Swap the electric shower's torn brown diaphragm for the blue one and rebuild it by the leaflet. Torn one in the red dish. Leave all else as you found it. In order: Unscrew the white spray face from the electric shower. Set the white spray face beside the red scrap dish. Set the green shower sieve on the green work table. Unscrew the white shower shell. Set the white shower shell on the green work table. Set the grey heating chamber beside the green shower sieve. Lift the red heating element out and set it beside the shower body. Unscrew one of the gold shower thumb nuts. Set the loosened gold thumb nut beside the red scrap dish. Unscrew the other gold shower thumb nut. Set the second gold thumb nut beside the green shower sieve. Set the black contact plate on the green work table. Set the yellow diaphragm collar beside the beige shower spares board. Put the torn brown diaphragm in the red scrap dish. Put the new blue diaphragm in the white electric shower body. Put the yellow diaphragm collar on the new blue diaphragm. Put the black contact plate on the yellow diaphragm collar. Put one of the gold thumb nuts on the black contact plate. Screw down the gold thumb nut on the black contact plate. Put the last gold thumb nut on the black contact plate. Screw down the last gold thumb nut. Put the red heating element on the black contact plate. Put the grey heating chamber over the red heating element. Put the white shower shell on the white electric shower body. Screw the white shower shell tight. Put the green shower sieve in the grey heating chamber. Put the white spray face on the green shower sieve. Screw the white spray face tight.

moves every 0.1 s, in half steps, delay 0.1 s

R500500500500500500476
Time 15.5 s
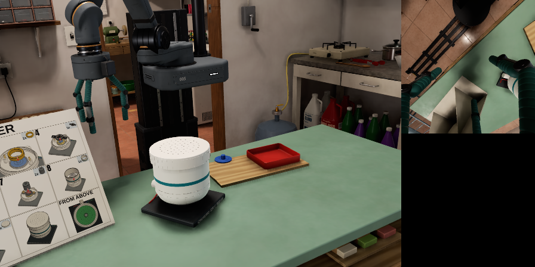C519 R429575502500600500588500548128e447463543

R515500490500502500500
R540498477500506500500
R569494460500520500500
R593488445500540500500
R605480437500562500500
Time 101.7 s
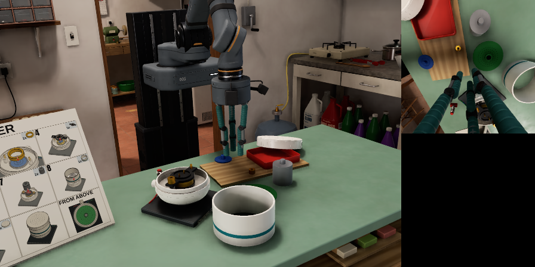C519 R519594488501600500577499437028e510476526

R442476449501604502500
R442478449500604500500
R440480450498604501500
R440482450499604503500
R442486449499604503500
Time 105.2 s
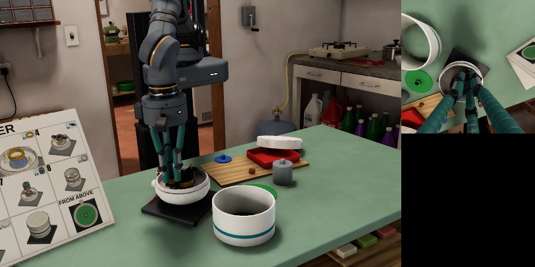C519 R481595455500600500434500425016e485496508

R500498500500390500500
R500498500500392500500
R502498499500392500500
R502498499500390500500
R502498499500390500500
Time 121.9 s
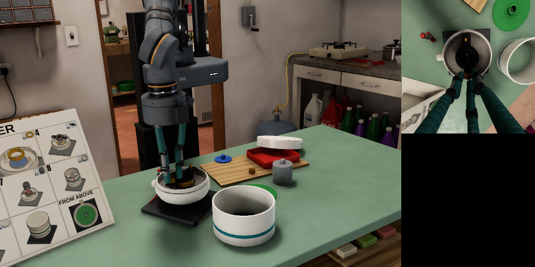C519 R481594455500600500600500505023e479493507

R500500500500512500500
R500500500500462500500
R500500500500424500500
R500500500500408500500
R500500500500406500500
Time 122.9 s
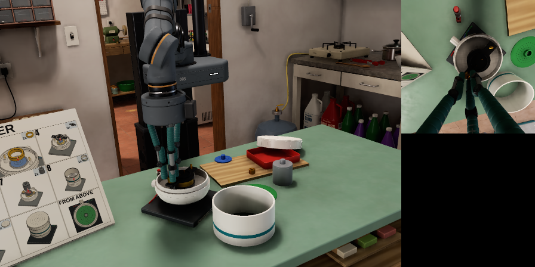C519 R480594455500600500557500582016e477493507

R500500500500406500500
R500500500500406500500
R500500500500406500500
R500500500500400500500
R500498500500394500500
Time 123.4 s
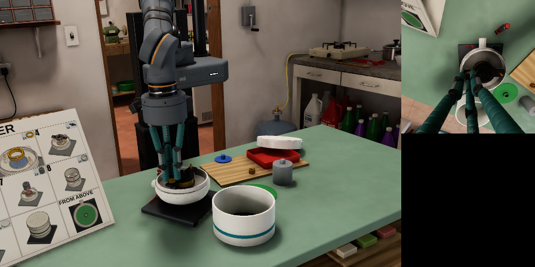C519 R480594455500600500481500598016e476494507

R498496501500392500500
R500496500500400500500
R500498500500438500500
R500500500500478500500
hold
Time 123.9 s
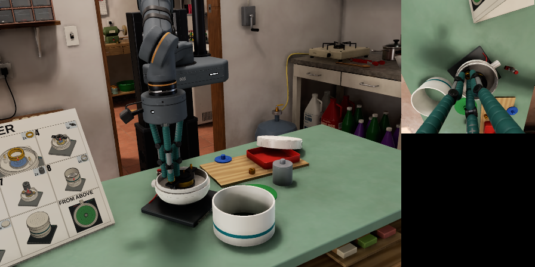C519 R480593455500600500408500540016e475494508

hold
R500482500
R504466500500502500500
R522464504500510500500
R548474509500522500500
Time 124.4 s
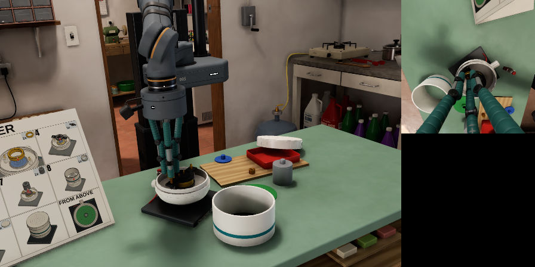C519 R481590455500600500408500539016e475492509

R584490515501538502500
R614504520501550502500
R626516523500556500500
R626524523500558500500
R625530524500558500500
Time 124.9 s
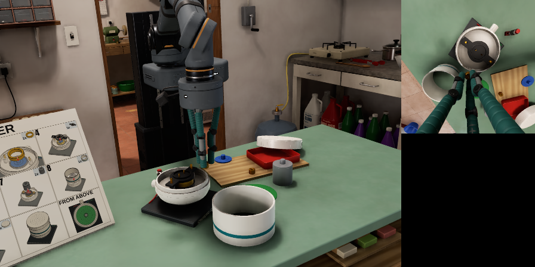C519 R505588459500600500429500570016e490490511

R625534521499556498500
R624540522499556498500
R619546522499556498500
R616556519499554498500
R608562517499548498500
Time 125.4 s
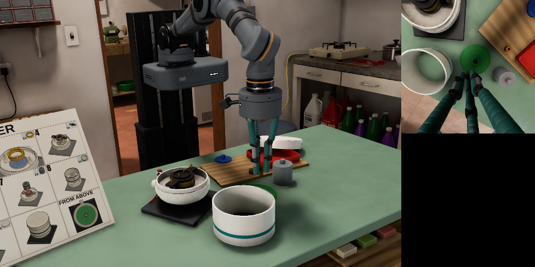C519 R539598466500600501476499597016e514499512

R582568514497536499500
R551566507497524499500
R521548502498512496500
R504528498
R496512497
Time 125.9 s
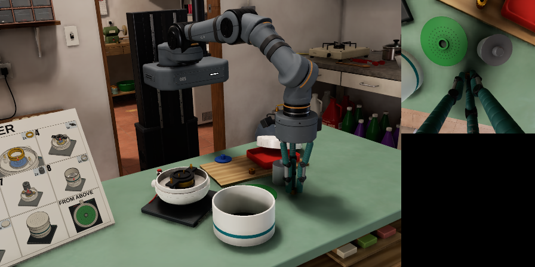C519 R558615469500600500505500600016e529516513

R496504497500500500500
hold
hold
R500500500
hold
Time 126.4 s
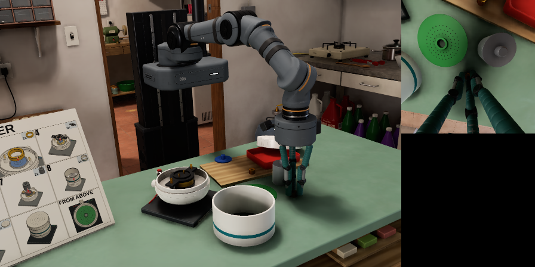C519 R558616469500600500505500600016e529516513

hold
hold
R499500498500500500510
R499500498500500500509
hold
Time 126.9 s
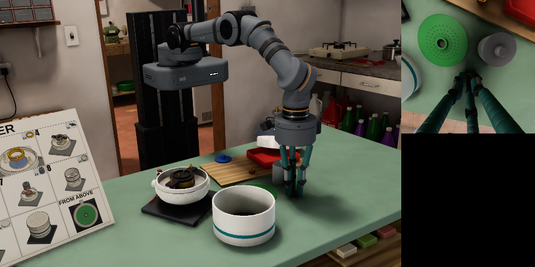C519 R558616469500600500505500600019e529516513

hold
hold
hold
R500480500
R495460498500502500533
R472448499500510500500
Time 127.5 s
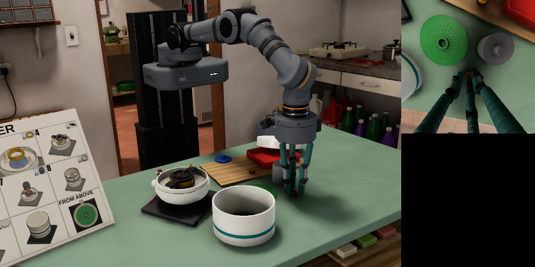C519 R558613469500600500506500600025e529515513

R449446497500520500500
R423442495500532500500
R402444494503540501500
R390448496503542501500
R387452495503544501500
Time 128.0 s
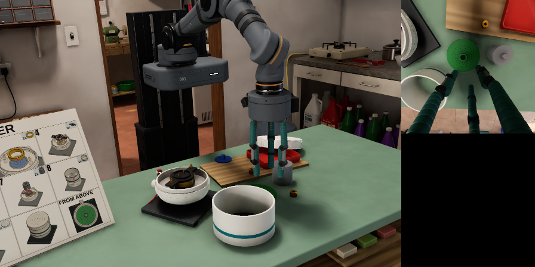C519 R542600468500600499528501596053e517498513

R386456493500546500500
R385462494501546502500
R385466494503546501500
R384470492503546501500
R386478493501546502500
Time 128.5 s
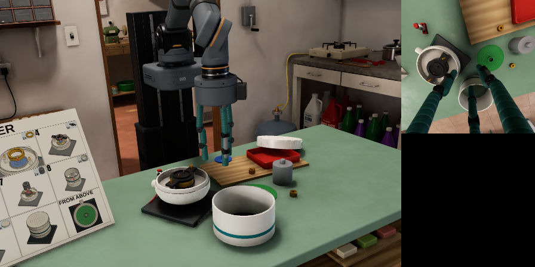C519 R507587466501600499569500572058e496484515

R396488495501542502500
R426502496500530500500
R456514498500518500500
R479518499501508502500
R493514499
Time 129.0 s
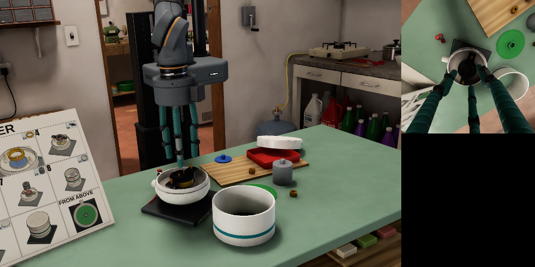C519 R486587465501600500587500549058e481482515

hold
R502502499
hold
hold
R501522502
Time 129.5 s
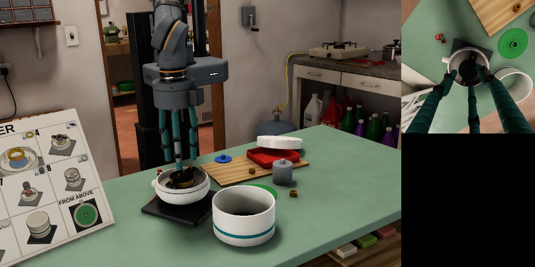C519 R486588465500600500587500549058e481483514

R501540502
R503540501
R502528499500500500477
R500512500500498500500
R498502501
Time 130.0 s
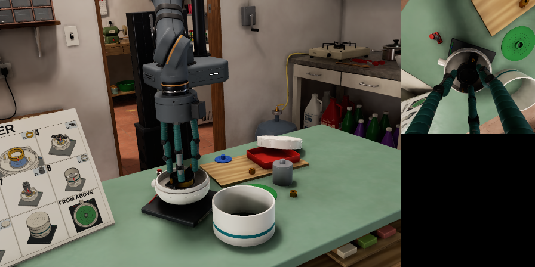C519 R486596465500600500587500549056e482487511

hold
hold
hold
hold
hold
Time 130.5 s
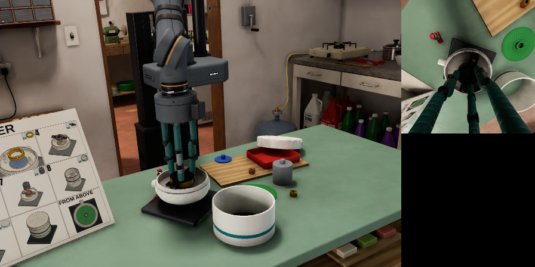C519 R486596465500600500587500550045e482487511

R500482500
R502462499
R508442503
R521432505
R550434515
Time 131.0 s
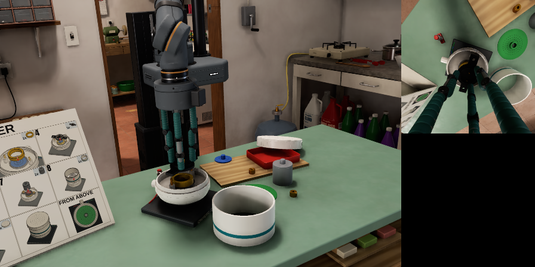C519 R487587465500600500587500550045e482483514

R580446524
R606466531
R617482534
R619494535
R617504534
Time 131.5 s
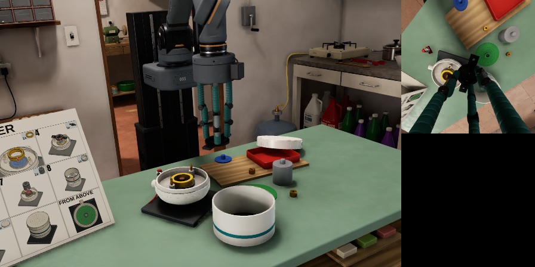C519 R513576473500600500587500550045e495476522

R617512534
R617518534
R617526534
R614532533
R611540533
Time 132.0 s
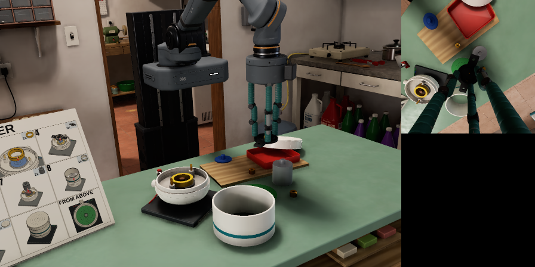C519 R545581482499600500587500550045e516479525

R609546532
R603556530
R598568528
R584582524
R570590518
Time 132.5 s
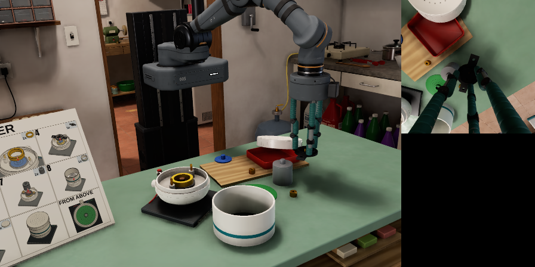C519 R573597491499600501587501550045e538492527

R544586511
R521572505
R504548500
R498526496
R498512496
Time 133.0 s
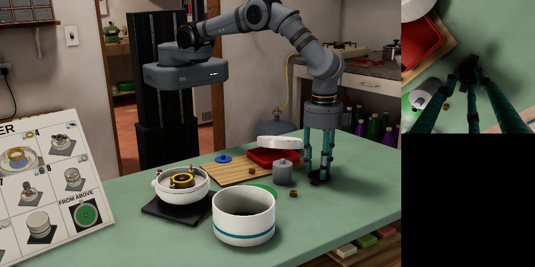C519 R582616493500600500587500550045e548508527

R499504498
hold
hold
R502500499
hold
hold
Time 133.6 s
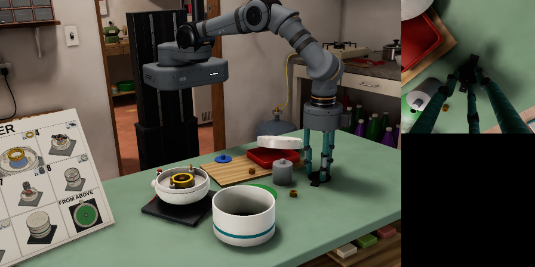C519 R582616493500600500587500550045e548509527

hold
R497500499500500500510
R497502499500500500509
R500502500
hold
hold
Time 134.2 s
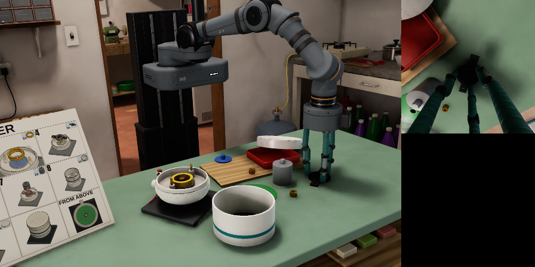C519 R582617493500600500587500550054e547509527

hold
R500472500
R495442498500500500514
R479416495
R461404489
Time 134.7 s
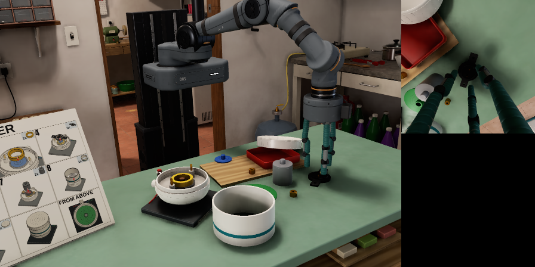C519 R581608493500600500587500550058e546505528

R435408479
R413422475
R397438470
R389452467
R383464466
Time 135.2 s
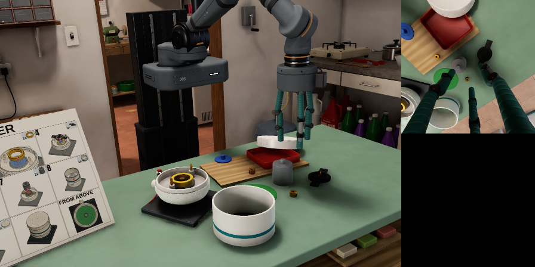C519 R560587486501600499587500550068e530485528

R381472465
R381480465
R380486463
R381492465
R379498466501502502500
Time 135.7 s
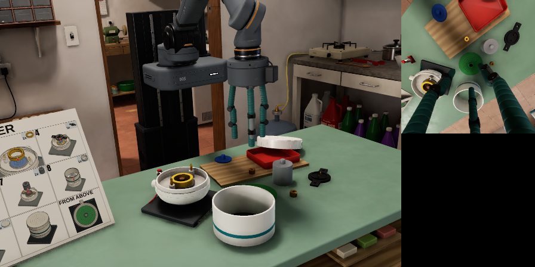C519 R527580477501600500587500550068e509477524

R381504465
R381508465
R386516467
R397522470
R425526478
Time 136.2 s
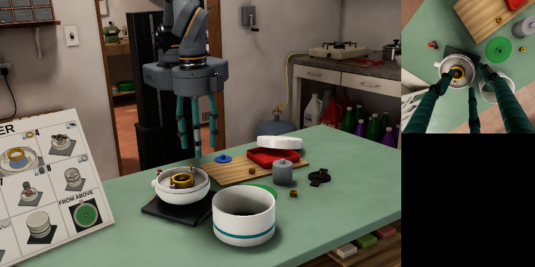C519 R495583467500600500587499550068e489479518

R454526485
R481522494
R495514498
R500506500
hold
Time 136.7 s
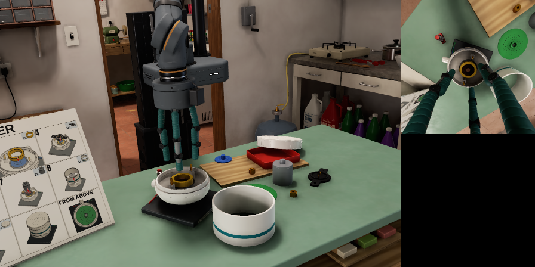C519 R486588465500600500587500549068e482483514

hold
R502522499
R502542499
R500548500
R500546500
R501536502
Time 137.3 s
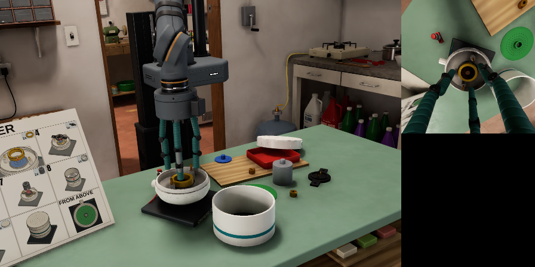C519 R486596464500600500587500550068e482486511

R500522500499500498479
R500510500
R498502501500498500500
hold
hold
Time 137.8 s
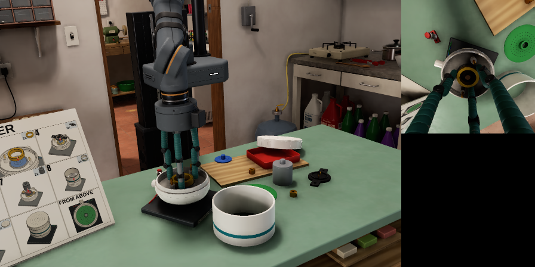C519 R486601465500600500587500550056e482490509

hold
hold
R500480500
R500460500500500500490
R501444502
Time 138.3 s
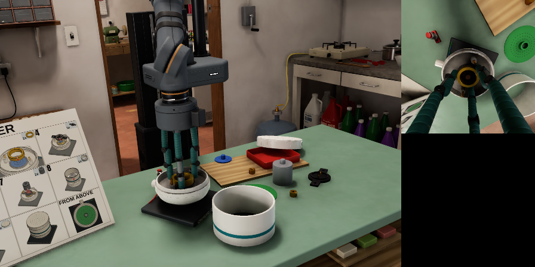C519 R486600465500600500586500550054e482488510

R505436504
R521448523500500500500
R543468545
R567492569
R580512585
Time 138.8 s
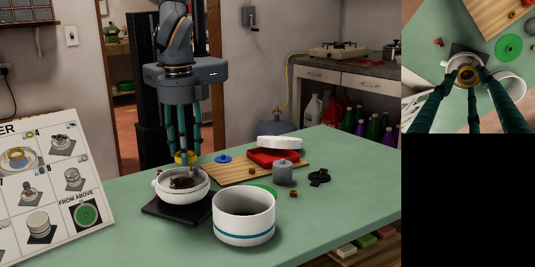C519 R491586470501600499587500550054e485478518

R582534588
R578552586
R568572575
R556586561
R536586540
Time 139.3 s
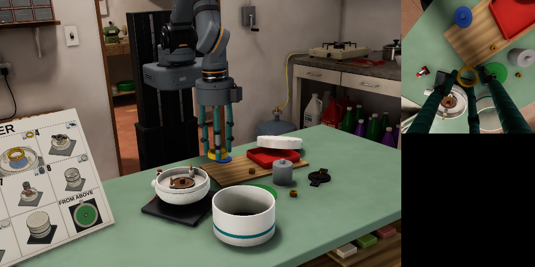C519 R512597492500600499587500550054e501475524

R516576519
R505552506
R500528500
R500512500
hold
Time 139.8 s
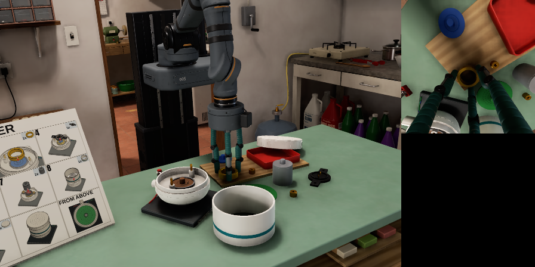C519 R517615498500600500587500550054e509486517

hold
hold
R500500500500500500510
R500500500500500500509
hold
hold
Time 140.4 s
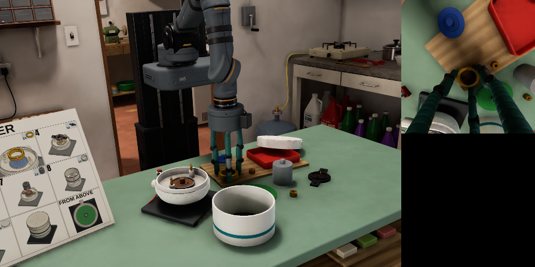C519 R517615498500600500587500550061e509486516

hold
hold
R500480500
R496460497500500500464
R490450489
R477450478
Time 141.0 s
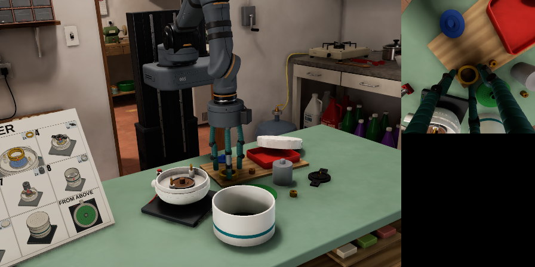C519 R517611498500600500586500550063e508483519

R462442457
R447434442
R438432433
R434436428500502500500
R430442426
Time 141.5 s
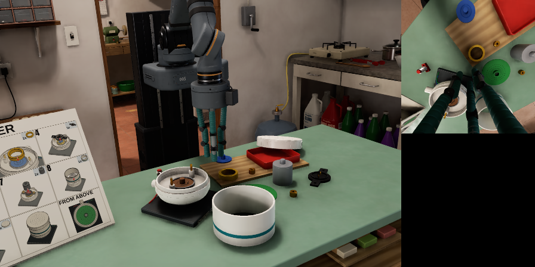C519 R506594486501600500586500550027e495475522

R430452426
R437474431
R448494443
R467514463
R484526481
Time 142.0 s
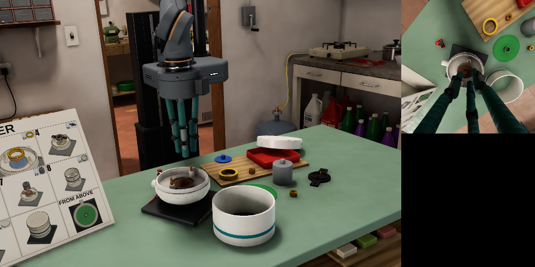C519 R488583467501600500587499550027e483479517

R494524492
R498516496
hold
hold
hold
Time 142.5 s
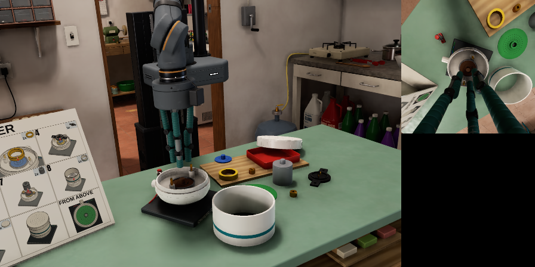C519 R486588465501600500587500550027e482483514

R501522502
R501542502501502502500
R501552502
R502548499
R500536500
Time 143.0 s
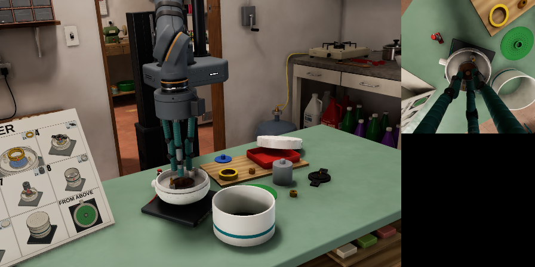C519 R486596465500600500587500549027e483486511

R500522500499500498480
R500510500500498500500
hold
R501502502500498500500
hold
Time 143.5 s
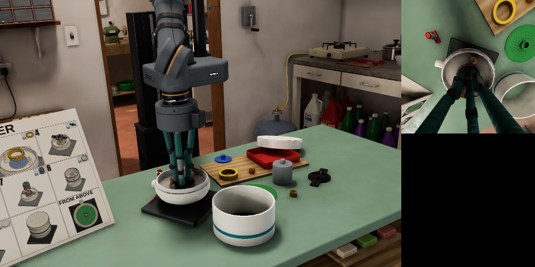C519 R486601465500600500587500549016e483490509

R500500500
hold
R500500500500500500495
hold
hold
hold
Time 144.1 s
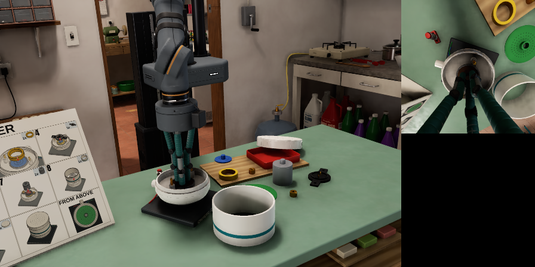C519 R486602465500600500587500550012e483490509

R500484500
R500464500
R500444500
R502436504
R514448511500500500500
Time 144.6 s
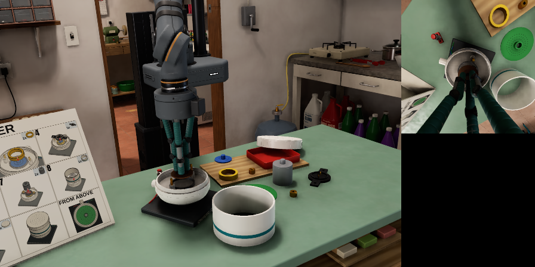C519 R486592465500600500587500550012e482485512

R531468525
R559484544
R580494564
R592502574
R594510578
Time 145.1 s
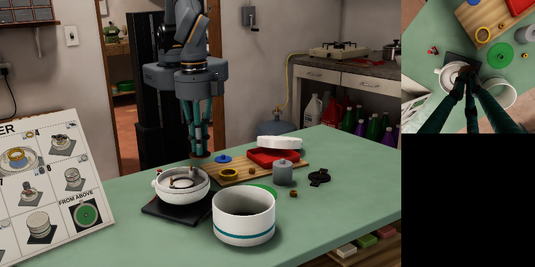C519 R501586476500600499587500550012e490476520

R594516578
R593518576
R593520576
R593524576
R590528575
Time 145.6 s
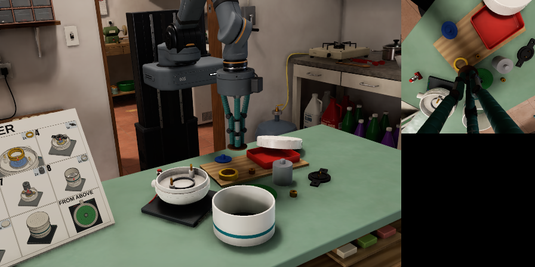C519 R527591497500600500587500550012e508472530

R589532573
R585538569
R574542561
R552538543
R529530526
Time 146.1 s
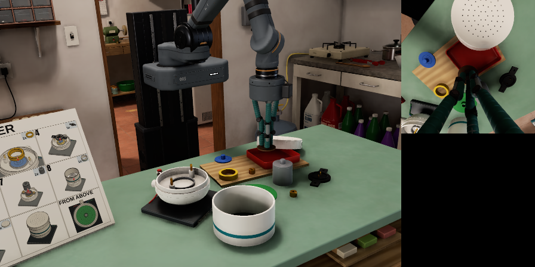C519 R547600515499600500587501550012e529475536

R513522511
R504514503
R502506499
hold
hold
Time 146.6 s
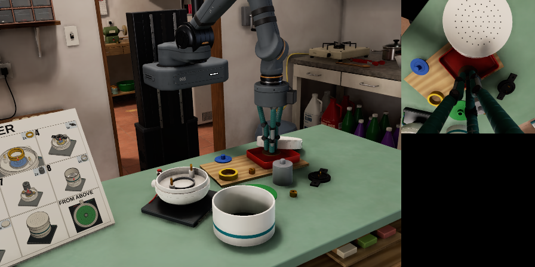C519 R552606518500600500587500550012e534479536

hold
R494522501
R490540503
R494538501
R499524498
R500512500
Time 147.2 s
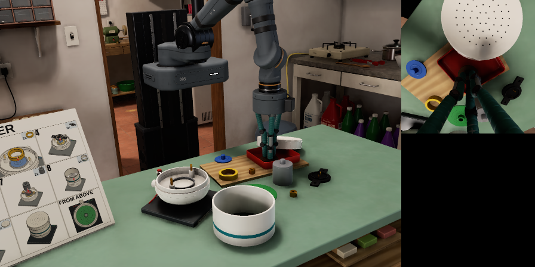C519 R550611518500600500587500550012e536483533

hold
hold
hold
R500500500500500500510
R500500500500500500509
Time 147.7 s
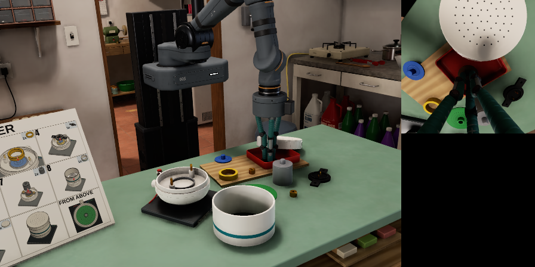C519 R550613518500600500587500550012e537484533

hold
hold
hold
hold
R500476500
R498454501500500500507
